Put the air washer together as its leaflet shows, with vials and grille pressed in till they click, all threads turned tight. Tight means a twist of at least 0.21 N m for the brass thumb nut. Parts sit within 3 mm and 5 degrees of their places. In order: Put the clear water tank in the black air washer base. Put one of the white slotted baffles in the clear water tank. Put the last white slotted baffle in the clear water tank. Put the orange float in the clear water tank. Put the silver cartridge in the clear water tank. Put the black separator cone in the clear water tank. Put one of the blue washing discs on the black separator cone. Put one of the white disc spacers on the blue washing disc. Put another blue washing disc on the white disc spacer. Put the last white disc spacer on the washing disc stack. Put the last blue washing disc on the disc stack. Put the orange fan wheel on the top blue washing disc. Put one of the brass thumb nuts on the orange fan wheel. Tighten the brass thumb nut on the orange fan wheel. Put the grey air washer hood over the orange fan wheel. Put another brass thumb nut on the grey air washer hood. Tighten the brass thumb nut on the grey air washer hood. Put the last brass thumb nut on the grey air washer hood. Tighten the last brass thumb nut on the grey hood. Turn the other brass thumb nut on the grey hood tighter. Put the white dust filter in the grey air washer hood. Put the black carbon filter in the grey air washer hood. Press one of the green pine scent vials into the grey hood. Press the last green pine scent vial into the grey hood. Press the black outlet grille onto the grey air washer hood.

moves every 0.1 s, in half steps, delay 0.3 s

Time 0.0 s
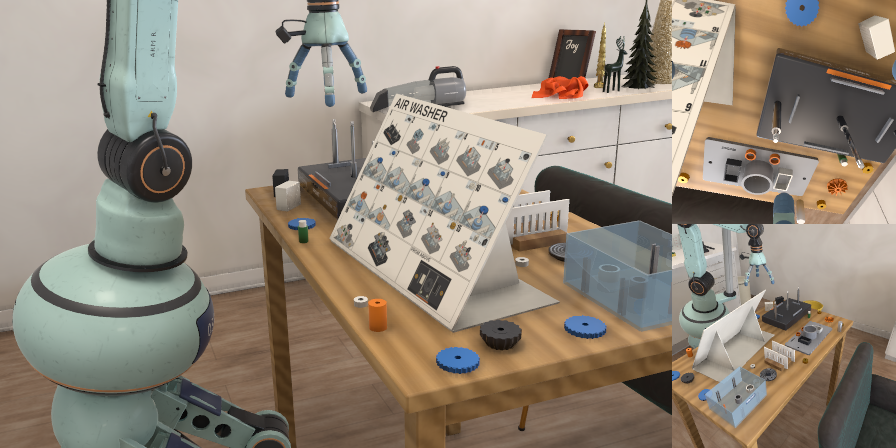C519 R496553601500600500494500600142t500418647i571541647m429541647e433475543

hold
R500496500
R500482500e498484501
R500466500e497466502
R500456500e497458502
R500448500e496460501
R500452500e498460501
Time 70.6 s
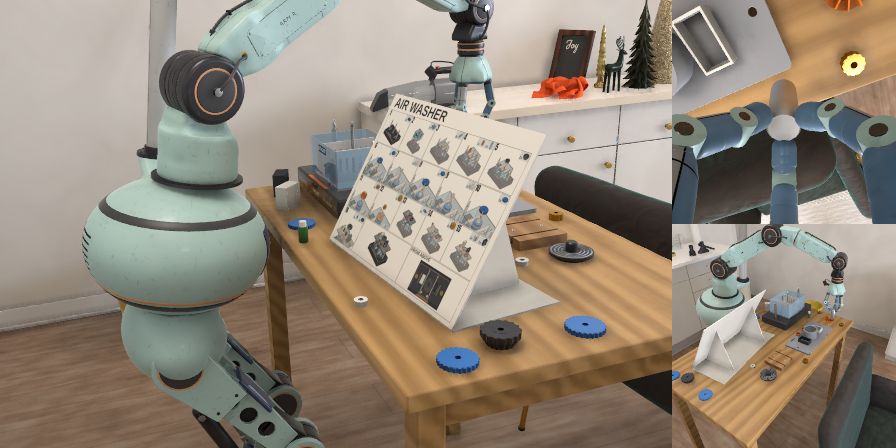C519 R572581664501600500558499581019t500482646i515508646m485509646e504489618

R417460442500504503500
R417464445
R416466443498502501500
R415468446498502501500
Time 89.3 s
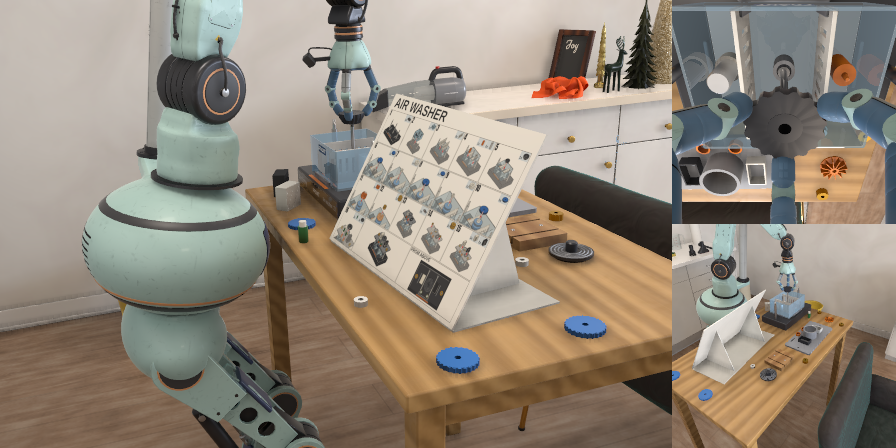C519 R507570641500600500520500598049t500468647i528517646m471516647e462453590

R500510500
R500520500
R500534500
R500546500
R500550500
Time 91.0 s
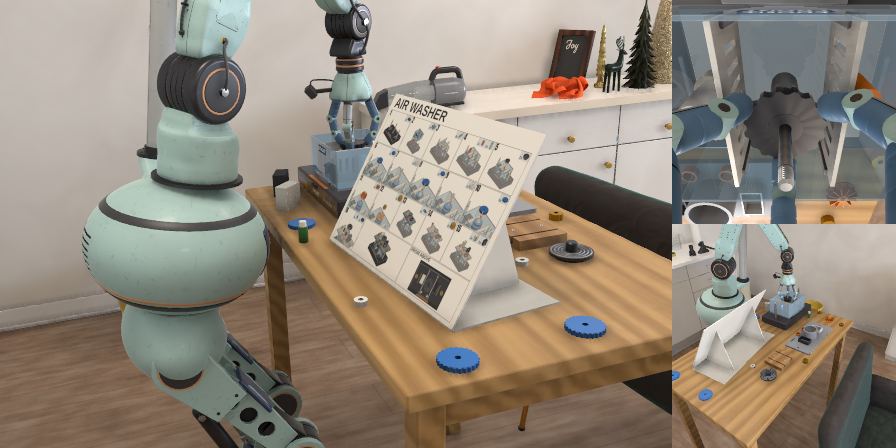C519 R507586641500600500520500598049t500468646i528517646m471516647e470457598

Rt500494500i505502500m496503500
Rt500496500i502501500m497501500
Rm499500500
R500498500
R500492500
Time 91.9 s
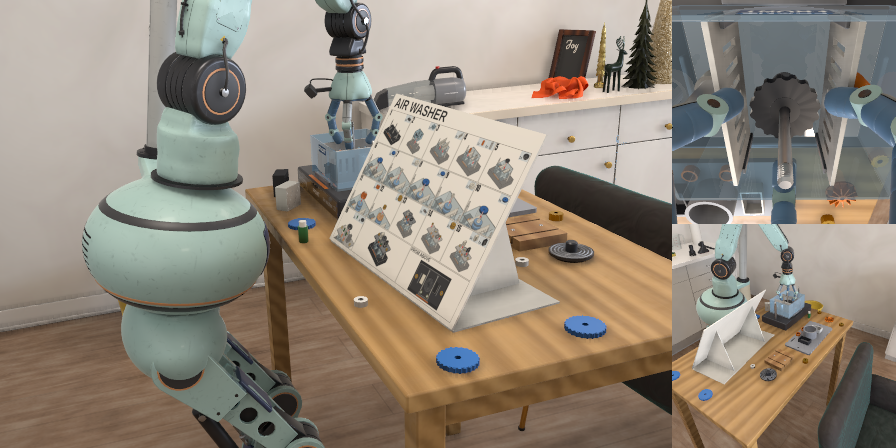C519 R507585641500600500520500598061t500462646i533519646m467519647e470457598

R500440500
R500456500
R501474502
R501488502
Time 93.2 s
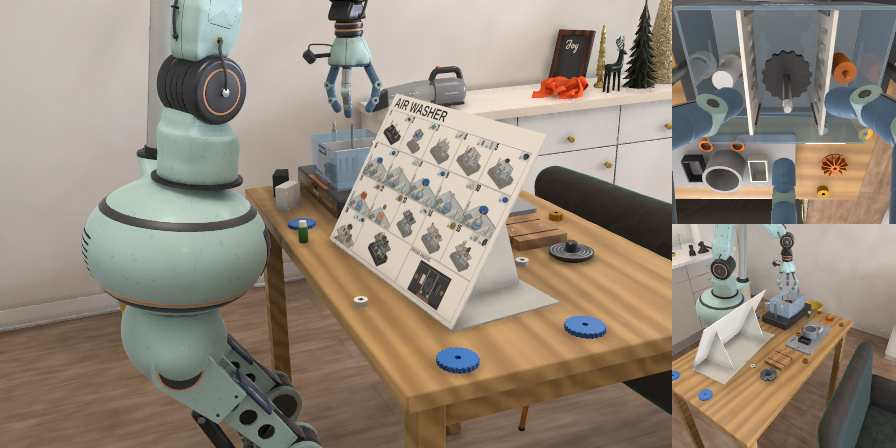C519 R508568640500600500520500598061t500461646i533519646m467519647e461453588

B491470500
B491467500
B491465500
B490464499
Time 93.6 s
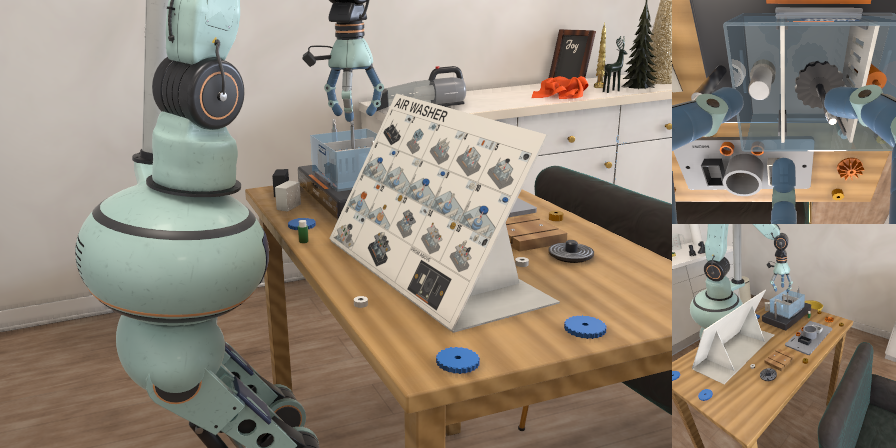C519 R508568629500600500520500598061t500461646i533519646m467519647e462453579

B490465499
B491467500
B491469500
B492472500
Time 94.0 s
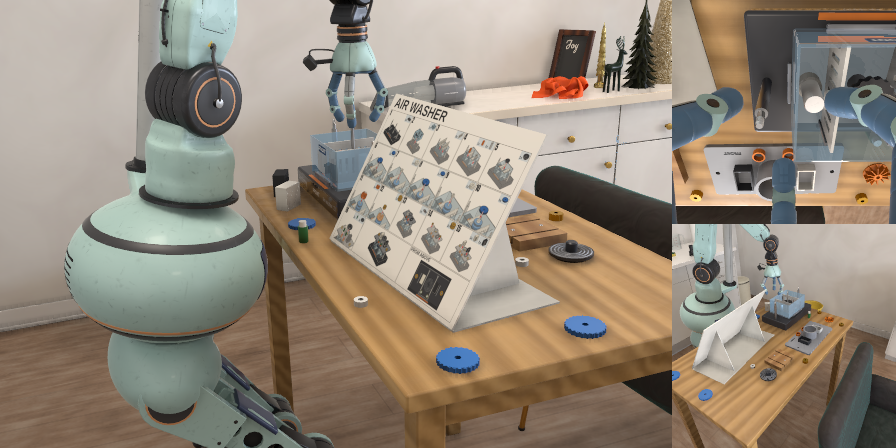C519 R509568613500600500520500598061t500461646i533519646m467519647e462453563

B493476500
B495480500
B496486500
B498492500
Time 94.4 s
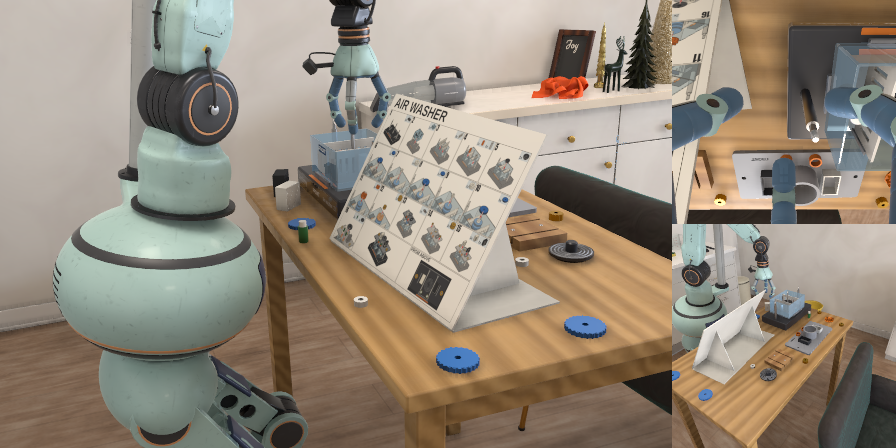C519 R509568599500600501520499598061t500461646i533519646m467519647e463453549

hold
hold
R500494503500504500500t500498500i502501500m498501500
R496490501500508500500
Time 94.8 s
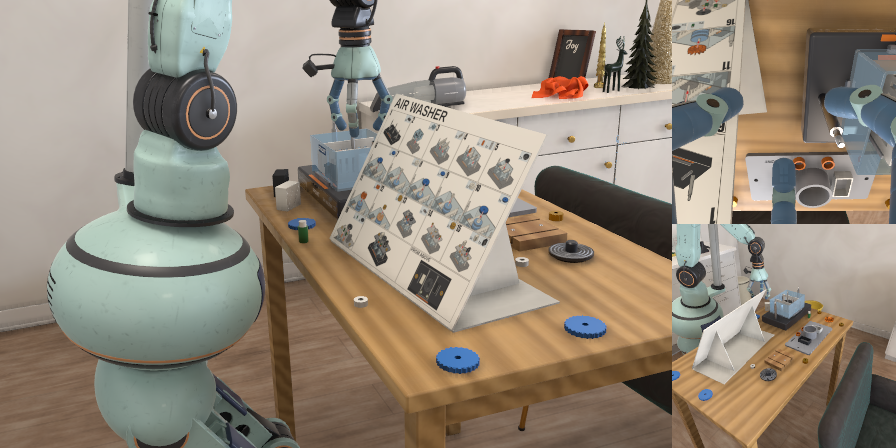C519 R510568594500600501520499598061t500461646i533519646m467519647e463453542

R486500501500516500500t500498500
R474518505500524500500
R460540507500530500500
R452556509500532500500
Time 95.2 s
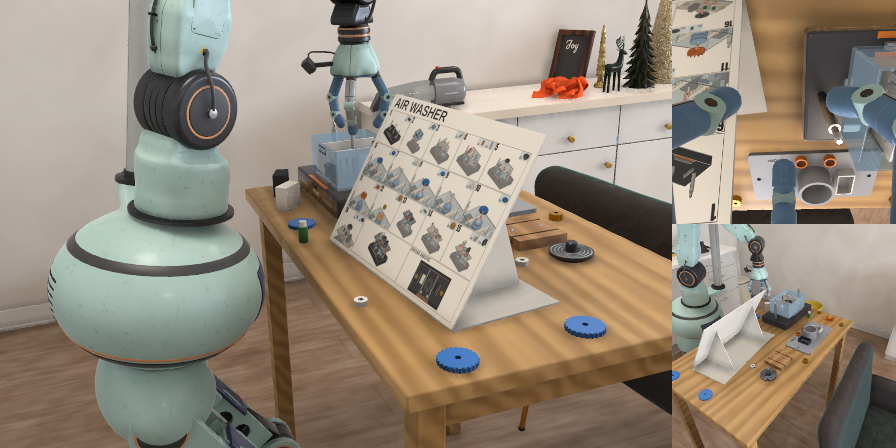C519 R509567594500600501525500597064t500460646i535520646m465520647e463452541

R447564509500534500500
R446564510501534502500
R447564509501534502500
R447566509500534500500
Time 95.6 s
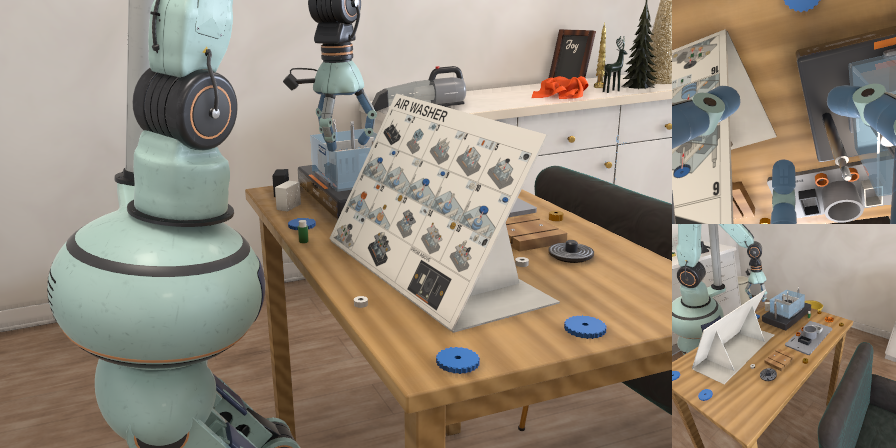C519 R500576596500600500546500589065t500459646i535520646m465520647e463453544

R447564509500534500500
R447564509501534502500
R454560509501532502500
R465554506501528502500
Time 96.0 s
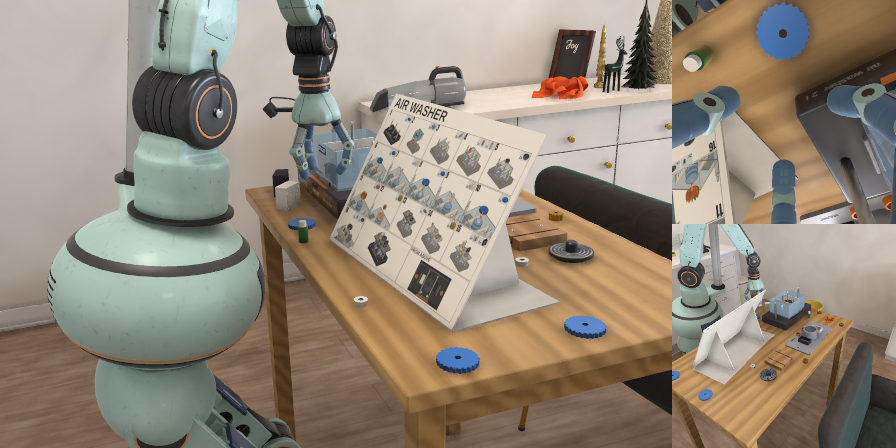C519 R488590598500600499567500574065t500459646i535520646m465520647e467455552

R480540503500520500500
R491526502502512499500
R497512500
hold
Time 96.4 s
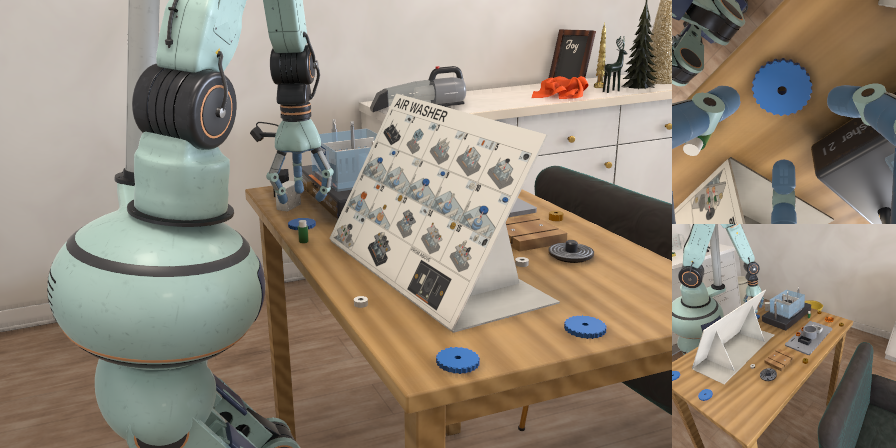C519 R479603599500600499582501558065t500459646i535520646m465520647e470460564

hold
hold
R503512500
R503524500
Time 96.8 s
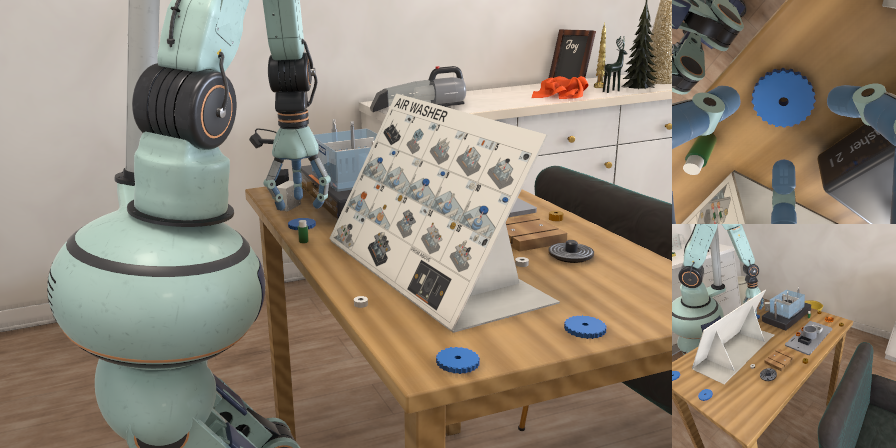C519 R479605599500600500584500555065t500459646i535520646m465520647e471462567

R502536499
R502542499
R502538499
R502528499
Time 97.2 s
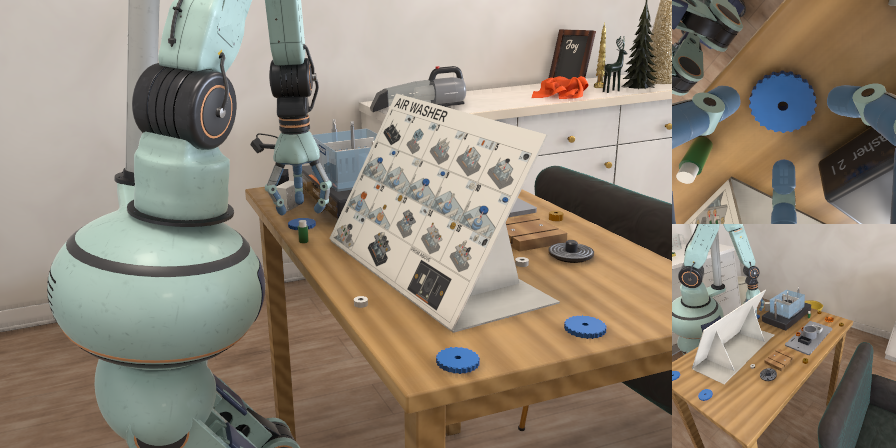C519 R479609599500600500584500555065t500459646i535520646m465520647e472464569

R500516500
R500504500
hold
hold
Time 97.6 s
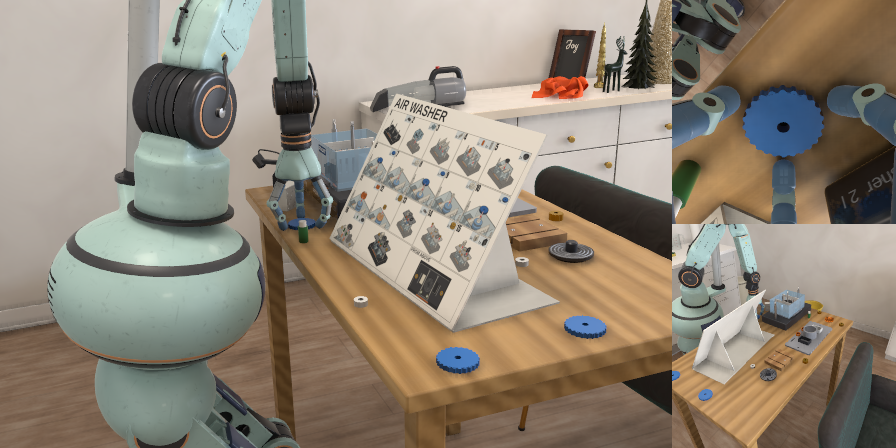C519 R480616599500600500584500555065t500459646i535520646m465520646e476469576

Rt500505500i496498500m504498500
hold
hold
Rt500505500i496498500m504498500
Rt500505500m504498500
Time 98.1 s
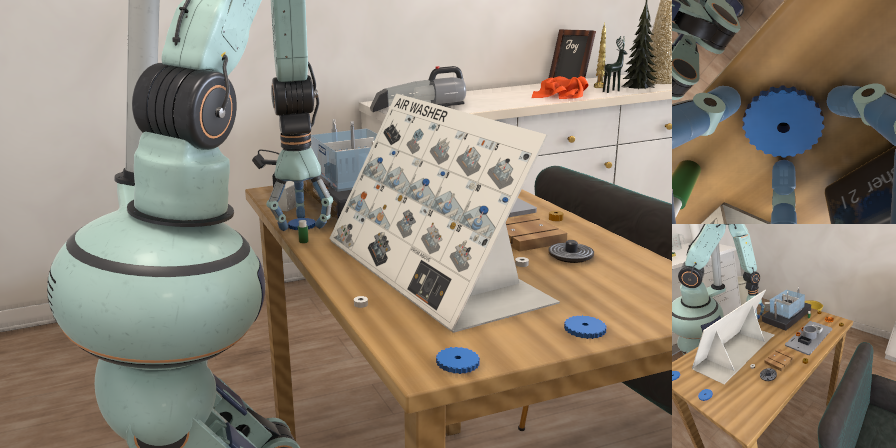C519 R479616599500600500584500555063t500461646i534520646m465520646e476469576

Ri496498500
Rt500505500i496498500m504497500
Rt500505500
Rt500505500i496498500m504497500
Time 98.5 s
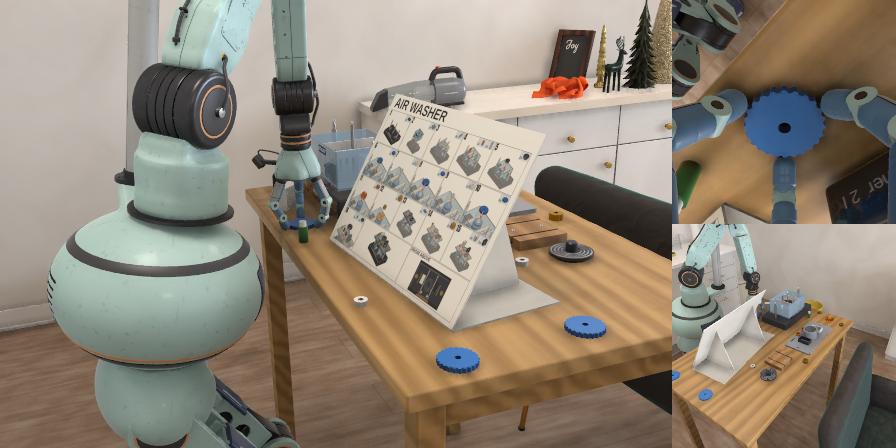C519 R479616599500600500584500555056t500464647i531518646m468519646e476469576

Rt500505500i501500500m499500500
Rt500503499i497498499m503498499
Rt500505499i495497499m505497499
R505498504m505496499
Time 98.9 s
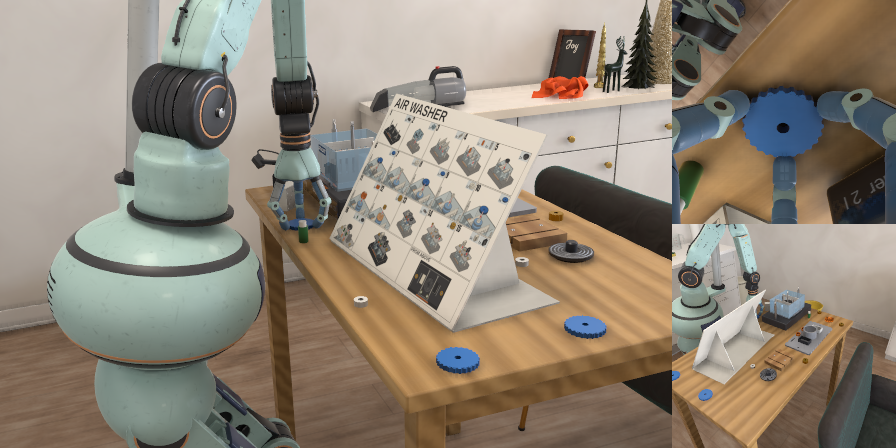C519 R479616599500600500584500555052t500466647i529517646m470518646e476469576

R504486502t500505499
R504464502500502500500
R500440500500504500500
R500420500500506500500
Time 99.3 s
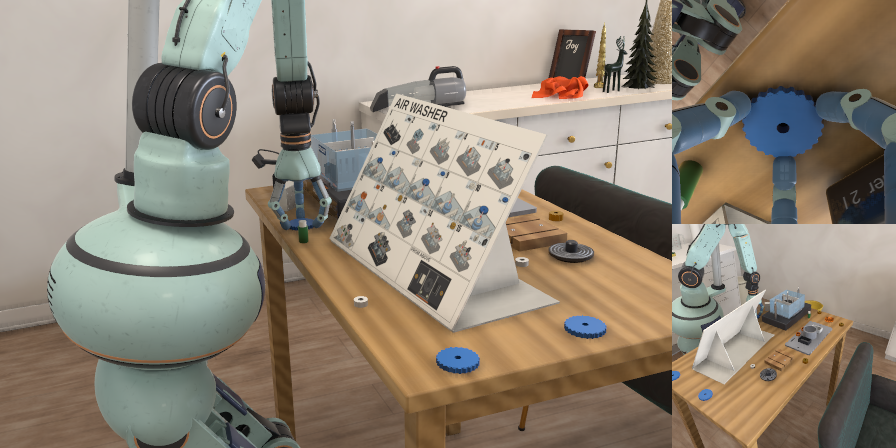C519 R479615599500600500584500555051t500467647i528516646m470518646e476469576

R500406500500508500500
R502400506500508500500
R507400512500508500500
R515406524498510501500
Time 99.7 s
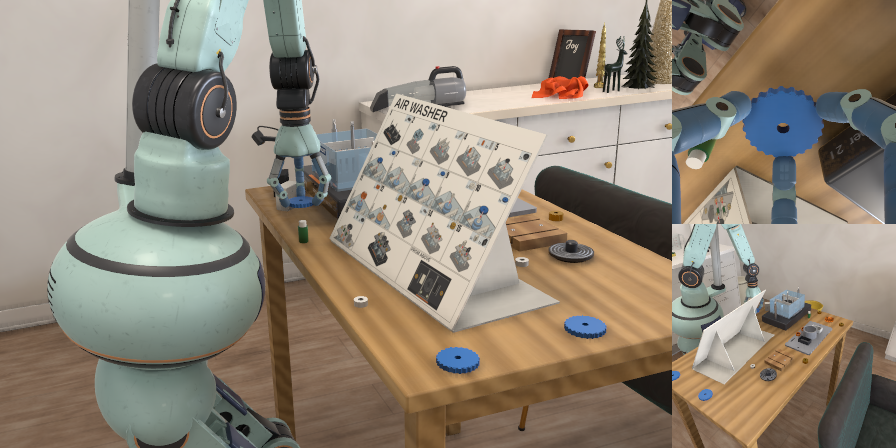C519 R480601599500600500586500552051t500467647i528517647m470518646e471461565

R526414538498512501500
R536428555498510501500
R544444569498510501500
R551460579500510500500
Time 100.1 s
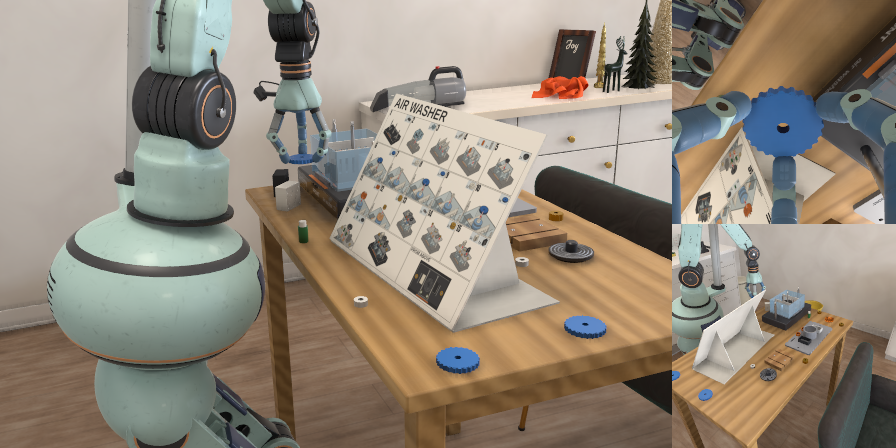C519 R482580603500600500589500546051t500467647i528517647m470518646e462453548

R554478582500510500500
R555486584499508498500
R554490587499508498500
R551494582502508499500
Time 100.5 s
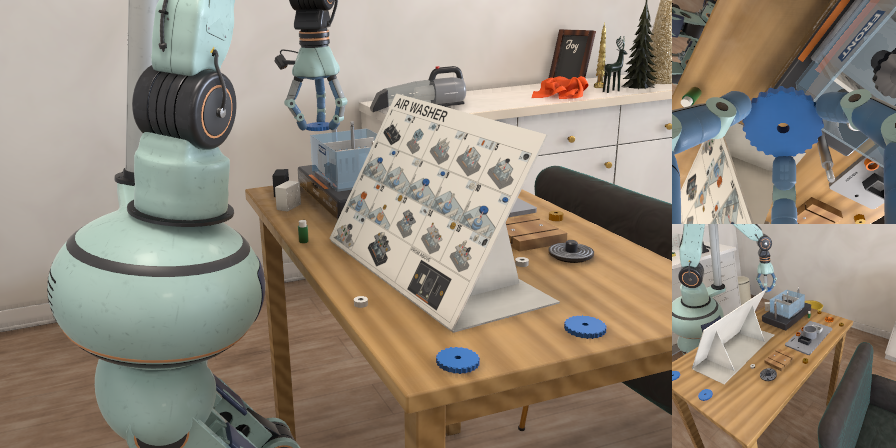C519 R492569618500600500592500539051t500467647i528517647m470518646e464455551

R546500573502508499500
R535508554502506499500
R520516530
R508516511m505498499
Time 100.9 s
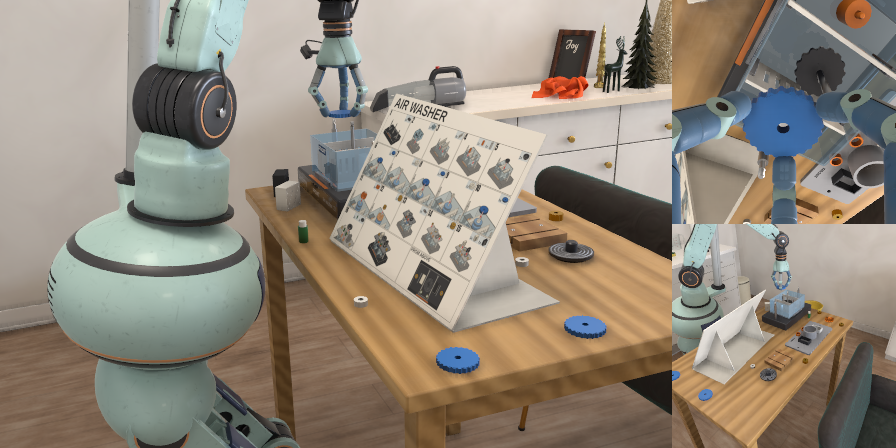C519 R504567636500600499594501533051t500467647i528517647m470518646e471461566

hold
hold
hold
R498502501
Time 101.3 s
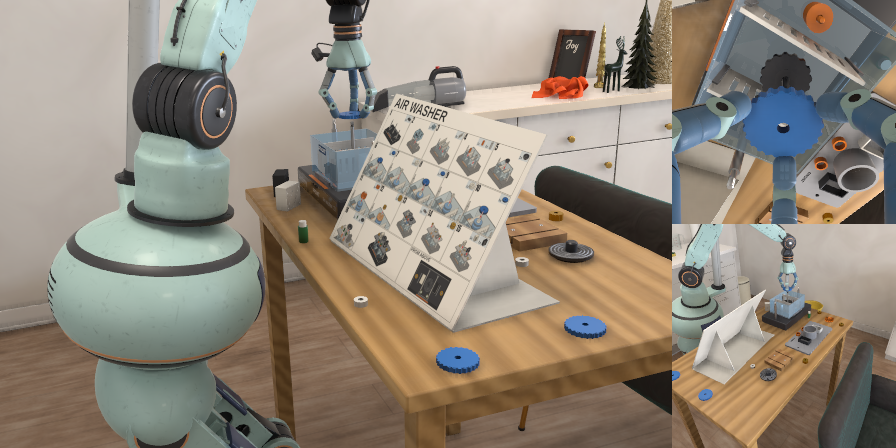C519 R507570642500600499595500531051t500467647i528517647m470518646e474466573

R502506503
R502508503
R501510502
R500510500
R500510500
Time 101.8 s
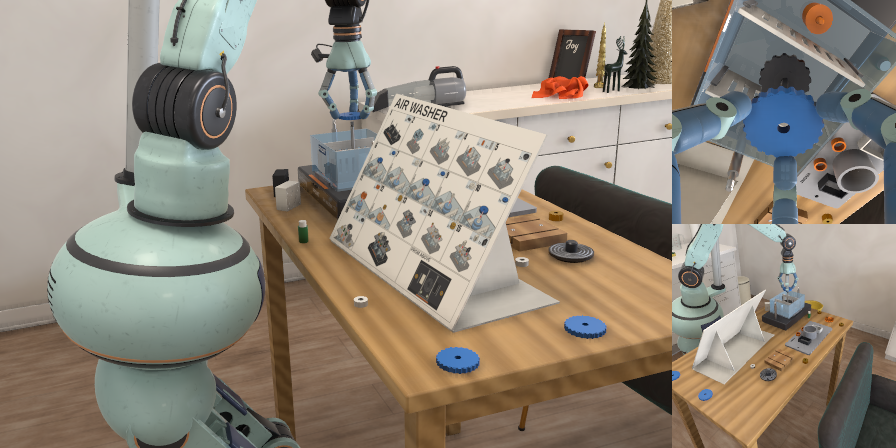C519 R508571642500600500595500531051t500467647i528517647m470518646e474467573

R500508500
hold
hold
hold
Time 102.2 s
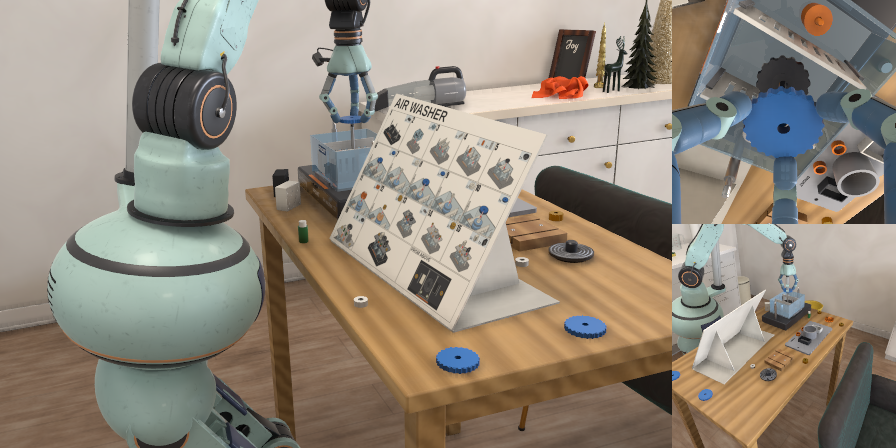C519 R508573642500600500595500531051t500467647i528517647m470518646e475467574

R500516500t500503499i495498498
R500532500
R502548499
R501554502
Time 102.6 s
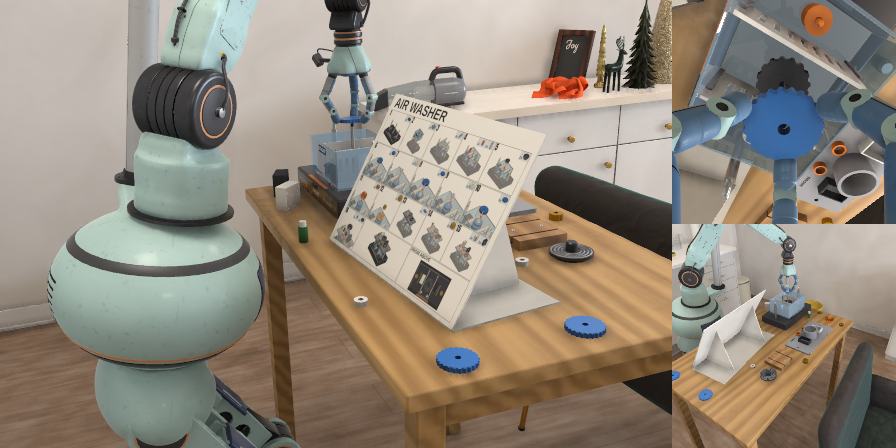C519 R508573642500600500595500531051t500467647i528517647m470518646e475467574

R501544502
R500534500
R500518500
hold
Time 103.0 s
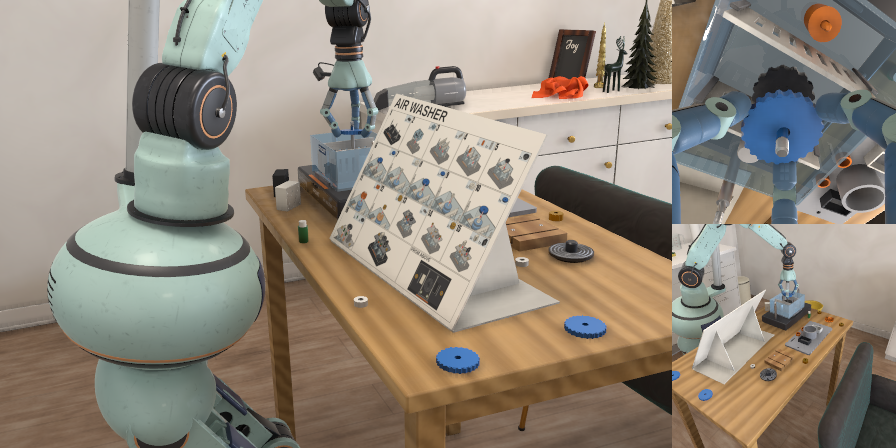C519 R508583642500600499595500531051t500467646i527516646m469518647e477471578

hold
Rt500503499i497499499m504498499
Rt500501500i499500500m501499500
Rt500499500i501501500m499501500
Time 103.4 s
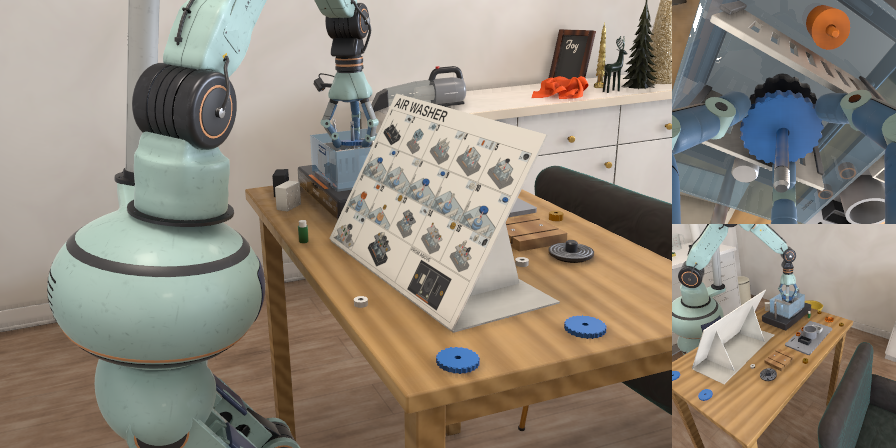C519 R508586642500600500595500531051t500467646i527516646m469518647e478472579

Rt500497500i503502500m497502500
Rt500496500i503502500
hold
Rt500498500i503501500m500501500
Rm501500500
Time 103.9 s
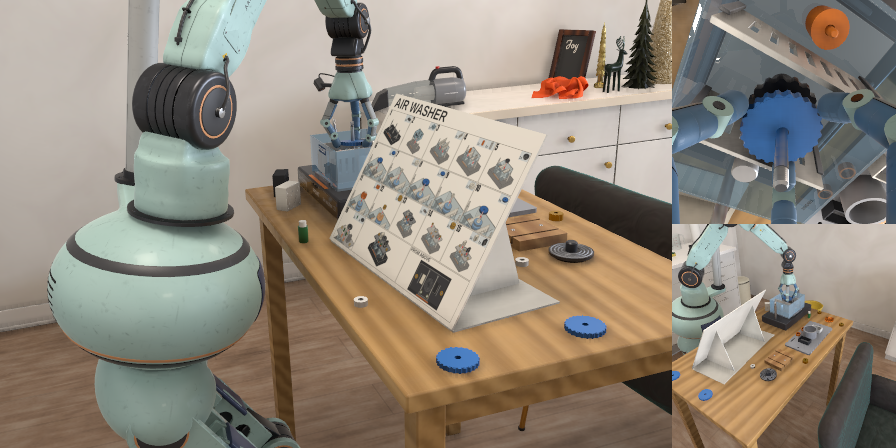C519 R508586642500600500595500531057t500464647i529518646m467519647e478472579

Ri502501501
R500490500i502501501
R500474500i503501501
R500448500i501500500
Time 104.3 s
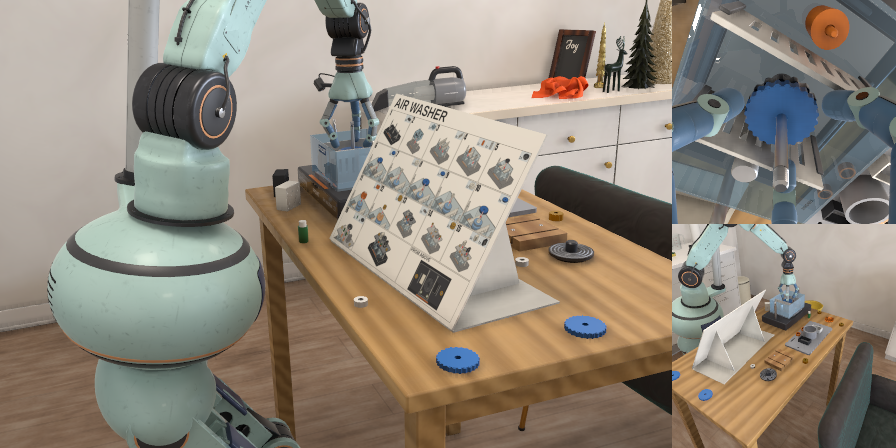C519 R508586642500600500595500531059t500462647i531519646m467520647e478472579

R502428496
R516430485500506500500
R535446474500512500500
R558482457500516500500
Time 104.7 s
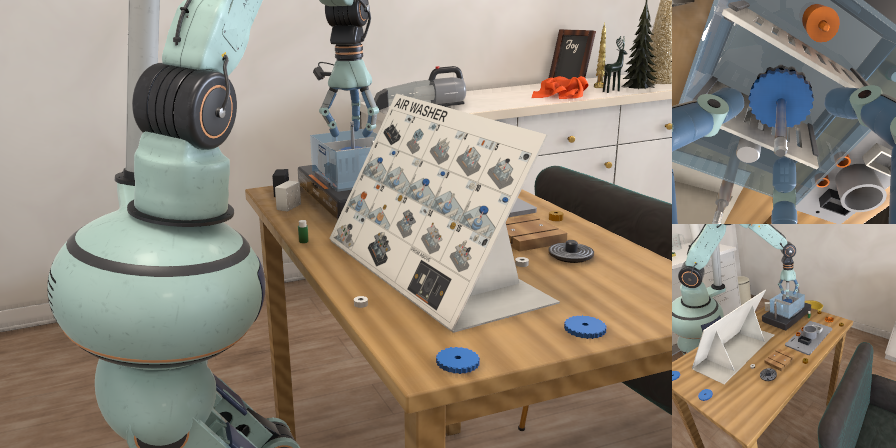C519 R508578642500600500595500531061t500462647i533519647m467520647e476470576

R573514444500516500500
R578528437500516500500
R577530433500518500500
R574530428500518500500
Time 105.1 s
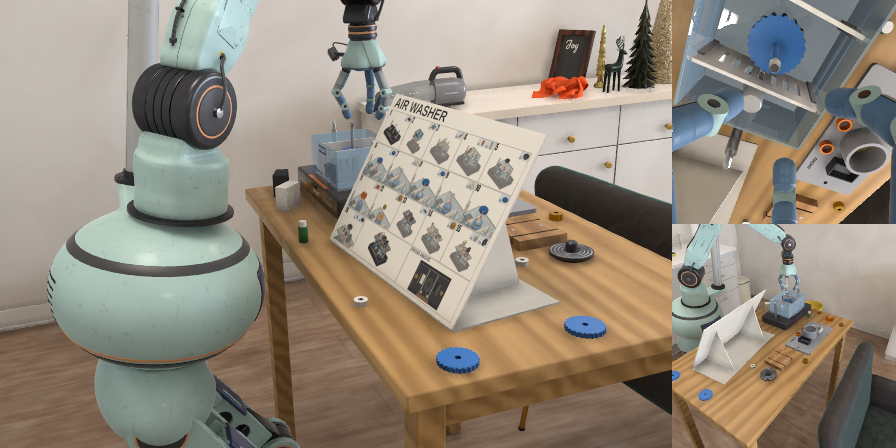C519 R517570635500600500597500523060t500462647i533519646m467520647e476466570

R568528424499518498500
R566528421499518498500
R562528422499518498500
R558530417498518501500
